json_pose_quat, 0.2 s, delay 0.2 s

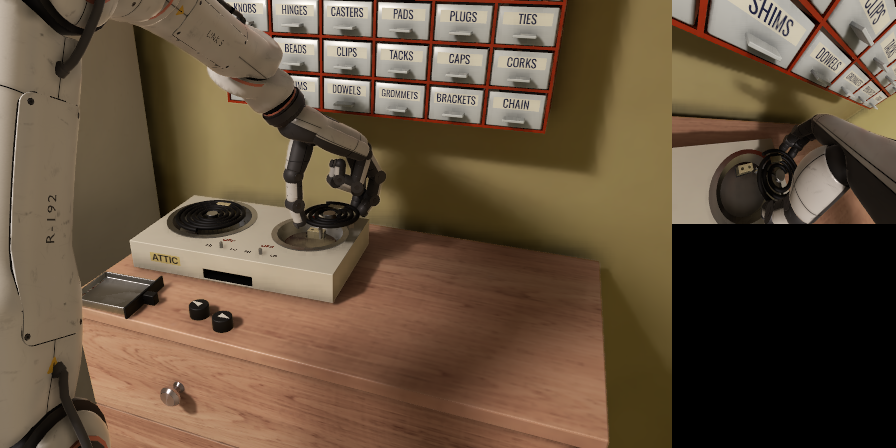R 649 238 112, 1 -2 -100, 94 -35 2, 89, tips 22 11 177, 34 122 178, 9 121 178, -15 61 79, -31 60 72. Base. Camera 7 -363 505, 66 61 -43, 68 -74 0
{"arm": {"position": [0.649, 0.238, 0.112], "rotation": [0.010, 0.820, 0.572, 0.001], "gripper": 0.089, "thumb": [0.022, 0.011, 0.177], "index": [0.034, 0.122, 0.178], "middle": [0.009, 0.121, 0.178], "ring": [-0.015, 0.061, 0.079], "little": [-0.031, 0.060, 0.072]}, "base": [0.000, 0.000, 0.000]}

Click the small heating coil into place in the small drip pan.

{"arm": {"position": [0.641, 0.278, 0.101], "rotation": [0.002, 0.798, 0.603, 0.004], "gripper": 0.074, "thumb": [0.022, 0.029, 0.176], "index": [0.033, 0.112, 0.178], "middle": [0.009, 0.113, 0.177], "ring": [-0.015, 0.062, 0.079], "little": [-0.030, 0.059, 0.072]}}
